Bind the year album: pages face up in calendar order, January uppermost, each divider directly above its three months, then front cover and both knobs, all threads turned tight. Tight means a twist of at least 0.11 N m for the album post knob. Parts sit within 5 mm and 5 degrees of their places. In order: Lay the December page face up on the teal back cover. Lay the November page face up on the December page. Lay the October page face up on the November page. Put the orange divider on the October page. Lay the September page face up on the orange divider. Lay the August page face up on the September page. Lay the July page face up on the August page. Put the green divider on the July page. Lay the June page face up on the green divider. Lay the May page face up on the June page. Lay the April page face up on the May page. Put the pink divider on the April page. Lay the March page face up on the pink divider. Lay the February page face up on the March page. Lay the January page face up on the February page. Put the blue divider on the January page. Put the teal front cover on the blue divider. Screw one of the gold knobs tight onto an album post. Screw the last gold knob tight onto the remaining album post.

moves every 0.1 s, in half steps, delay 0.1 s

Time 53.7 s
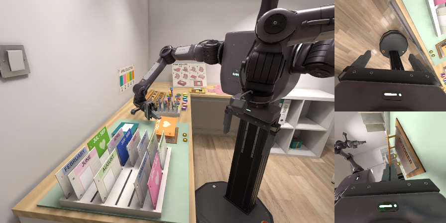C521 R496601469561522424499596527001e508516531 L559566355506598517440490579110e625481323

R502524501500500500540
R502514500500500500540
R502504500500500500540
R504498501500500502539
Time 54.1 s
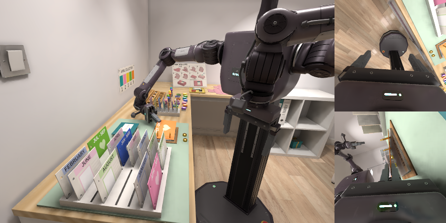C521 R496604469561522423499596527021e507518529 L559566355506598517440490579110e625481323

hold
hold
hold
hold
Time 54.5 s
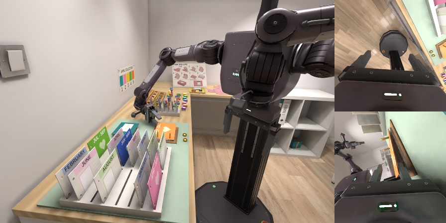C521 R496604469560522423498596527046e507518530 L559566355506598517440490579110e625481323

R500498500
R498498509
R492498518
R486498528
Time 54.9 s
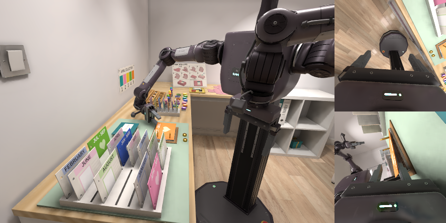C521 R495604471560522423498596527046e507518529 L559566355506598517440490579110e625481323

R481498535
R483498533
R489496523
R496496511
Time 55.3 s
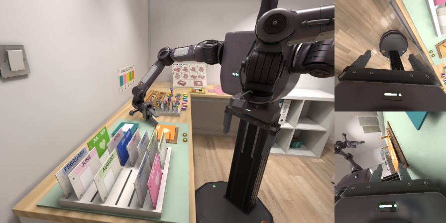C521 R491604478560522423498596527046e505518527 L559566355506598517440490579110e625481323

hold
hold
R506494488499498506474
R506488474499498513500
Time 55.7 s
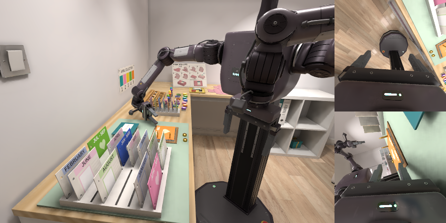C521 R491604477560523424496596526046e505517527 L559566355506598517440490579110e625481323

R509480457499498523500
R512474446499496531500
R513470440498494535500
R512470438498494537500
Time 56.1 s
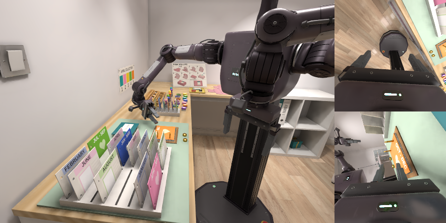C521 R493599466556535425475594525019e510513534 L559566355506598517440490579110e625481323

R512470436498496537500
R510472436498496535500
R510472436498496535500
R510474436498496535500
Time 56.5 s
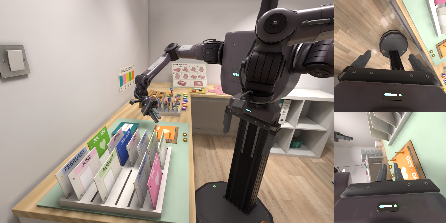C521 R494593452547549427450583523020e517511540 L559566355506598517440490579110e625481323

R510476436498496535500
R510478436498494535500
R510480436498494537500
R512482436498496537500
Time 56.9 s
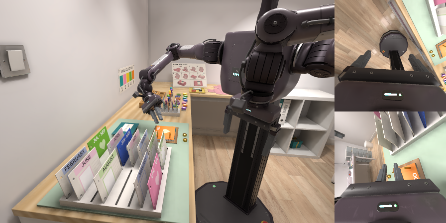C521 R496589438535560428428566520020e518511540 L559566355506598517440490579110e625481323

R510482436498496535500
R510484436498496535500
R510486436498496535500
R510486436498494535500
